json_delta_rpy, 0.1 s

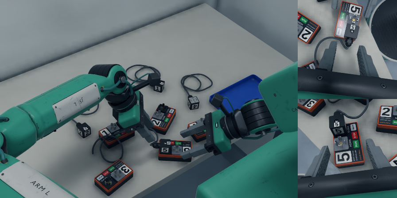R 474 -142 42, 51 64 -58, 78 -63 0, 66. L 528 -59 97, -26 -42 -87, -83 56 -2, 38. Camera -92 432 959, 57 -45 -69, -59 -81 3

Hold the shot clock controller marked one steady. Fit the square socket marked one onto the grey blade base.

{"right": {"position": {"x": 2.6, "y": -8.6, "z": 10.8}}, "left": {"position": {"x": 9.9, "y": 9.8, "z": 2.4}, "rotation": {"roll": -2.4, "pitch": 1.0, "yaw": 3.0}}}
